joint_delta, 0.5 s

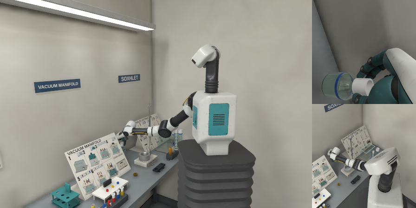R joints 32 33 48 8 -45 -13, 528 -635 116, -9 -44 -89, 99 -17 -1, 23, tips 16 25 124, 23 65 126, 6 63 126, -10 42 56, -22 42 51. Torso joints 455. Base. Camera 323 993 766, -5 -98 -19, -100 6 -1

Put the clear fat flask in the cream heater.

R342648848797283623485t501521494i499489497m500490496r500501499l500500500 B500500500
